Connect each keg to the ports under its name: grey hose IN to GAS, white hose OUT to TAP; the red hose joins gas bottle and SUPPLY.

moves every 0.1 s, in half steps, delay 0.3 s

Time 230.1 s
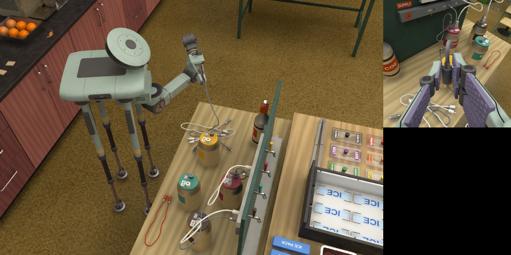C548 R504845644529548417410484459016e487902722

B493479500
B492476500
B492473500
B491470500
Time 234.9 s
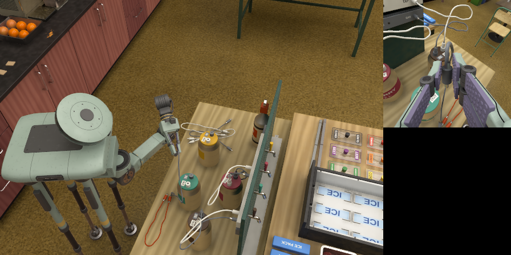C548 R473849525523549416408482465016e449908601

R529554592499516504500e434510533
R532554591499516504500e440498528
R533554594499516504500e450480526
R533550594497516503500e455474522
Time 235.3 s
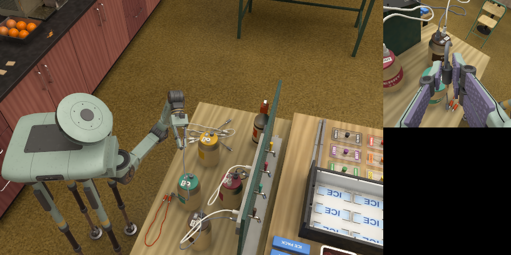C548 R479861544509548413405478478016e434914609

R533546592496514500500e470464516
R535544593496514500500e480454512
R531534576496510499500e491452507
R527524564494508498500e488434508
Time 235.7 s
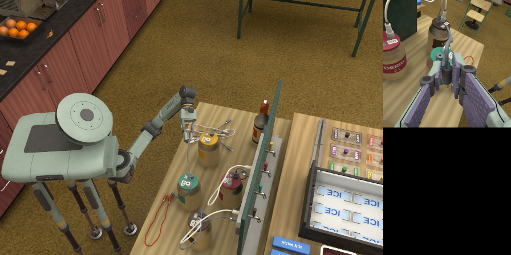C548 R486873565497545411404475491016e425909614

R524520554494508498500
R514516509491508495500e473430505
R501512442486508492500e462470509
R488506401485506490500
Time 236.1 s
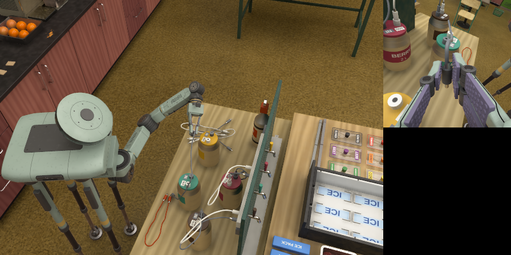C548 R492880582490540409403475500016e423897615

R486500390481506488500
R485496394480504486500
R486496392478504485500e491552501
R486500392480504486500
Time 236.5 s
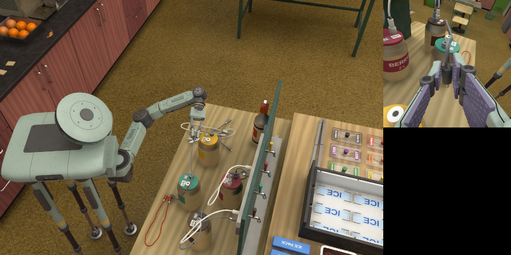C548 R492882569487532406402481507016e417898617

R486504390482506487500
R488508397485506488500
R489514410491508490500e519536490
R492514431494508493500e521520491
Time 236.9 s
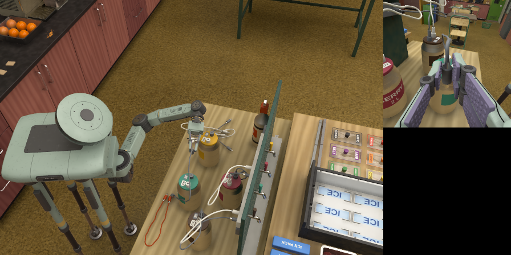C548 R490882546486519403401493512016e416909616

R495510451497506497500
R497506473
R498502489
hold
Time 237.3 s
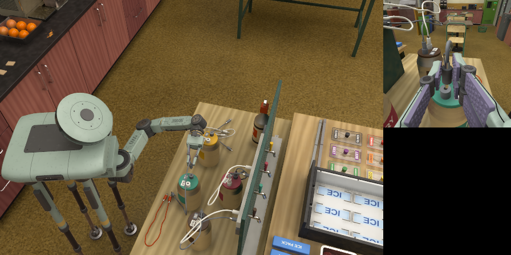C548 R488885529482513403402500518016e421914614

hold
hold
hold
hold
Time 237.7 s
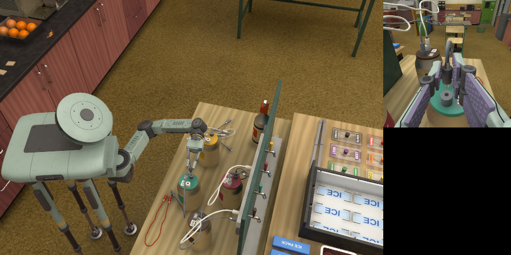C548 R488886527481514403402500519016e421914614

R499498502
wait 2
R500504500
R501510498
R501518498
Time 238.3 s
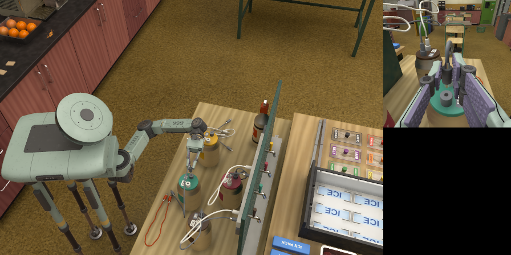C548 R488885527481514403402500519016e421914614

R500522500
R500522500
R500518500
R500514500
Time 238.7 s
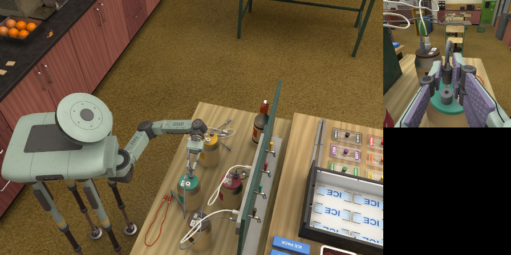C548 R488889527481513403402500519016e420916614

R500508500
R500504500
R500504500
hold
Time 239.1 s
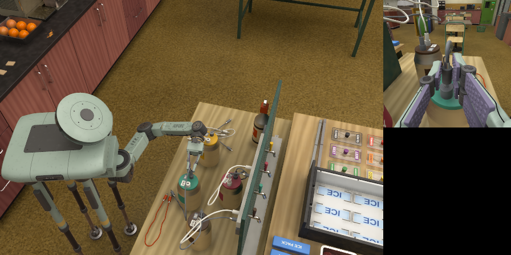C548 R488892527482513403402500519016e420918613

hold
R500508500
R501512498504502501500
R501520498506502500500
R500526496507500498500
R500526496507500498500
